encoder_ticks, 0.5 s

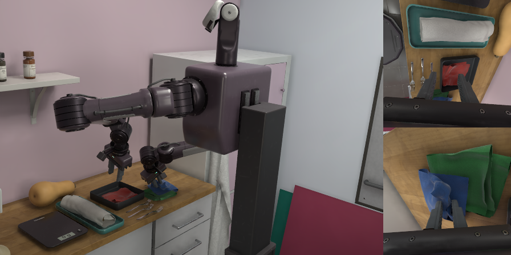R joints 25 17 -59 79 1 -97 56, 481 -145 925, 20 -53 -82, 16 85 -51, 17. L joints 78 62 -100 127 -55 -30 55, 416 164 1073, 35 -17 -92, 94 3 35, 40. Torso joints 941. Base. Camera -739 1156 1708, 60 -75 -27, -77 -64 6
2327,2241,1374,2947,2063,944,2680,17,2935,2753,905,3495,1417,1708,2673,40,941,0,0,2048

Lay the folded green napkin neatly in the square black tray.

2340,2210,1351,2930,2070,928,2694,17,2935,2753,905,3495,1417,1708,2673,40,941,0,0,2048
